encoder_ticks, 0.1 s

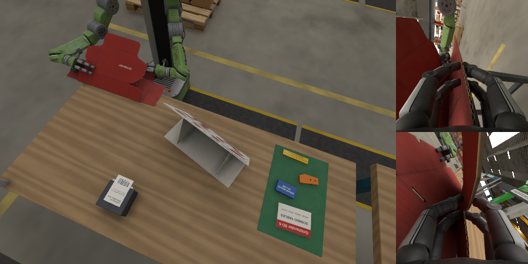R joints 17 32 8 55 137 -133 -9, 598 -100 856, 4 100 -5, 48 3 88, 0, tips 18 -2 143, 18 10 147, -18 8 143, -18 -5 146. L joints 30 -29 85 29 133 -143 -31, 446 144 812, 15 -97 -17, -24 14 -96, 0, tips 18 5 146, 18 -8 146, -18 -7 146, -18 6 146. Torso joints 543. Base. Camera 1162 740 1716, -43 -12 -89, -36 93 4
2239,2407,2142,2671,3606,540,1949,0,18,-2,143,18,10,147,-18,8,143,-18,-5,146,2392,1721,3013,2376,3566,423,1695,0,18,5,146,18,-8,146,-18,-7,146,-18,6,146,543,0,0,2048

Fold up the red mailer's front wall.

2236,2392,2148,2690,3585,555,1944,0,18,12,137,18,-32,118,-18,-16,126,-18,25,125,2382,1747,3023,2341,3594,404,1852,0,18,-22,129,18,25,125,-18,26,123,-18,-25,126,544,0,0,2048
